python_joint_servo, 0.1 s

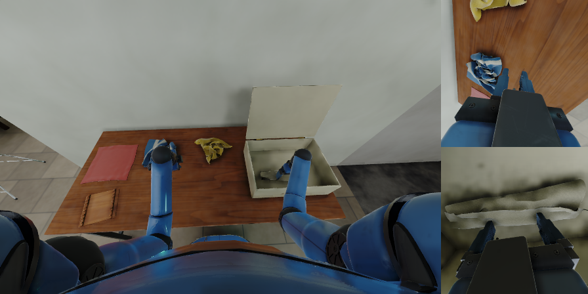R joints 27 15 81 0 -96 -30, 479 -418 49, 0 1 -100, 5 -100 -1, 92. L joints -1 3 119 0 -101 -79, 509 208 192, 37 0 -93, -91 -17 -37, 27. Torso joints 756. Base. Camera 104 -3 874, 60 -2 -80, -4 -100 0
right.servo_j([0.475, 0.256, 1.410, 0.009, -1.667, -0.519])
right.gripper.move(0.092)
left.servo_j([-0.021, 0.057, 2.081, -0.006, -1.756, -1.379])
left.gripper.move(0.027)
torso.move(0.756)
base.move(0.000, 0.000, 0.000)

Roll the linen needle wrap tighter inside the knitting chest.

right.servo_j([0.468, 0.275, 1.379, 0.009, -1.654, -0.513])
